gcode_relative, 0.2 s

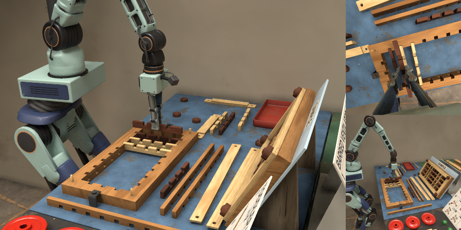R 413 -99 98, 0 0 -100, -10 -99 0, 11. Base. Camera 871 -1296 658, -29 88 -38, 95 30 -3

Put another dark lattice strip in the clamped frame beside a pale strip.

G91 G1 X-11.9 Y-44.3 Z-0.3 A0.0 B0.2 C-0.5 S0.3
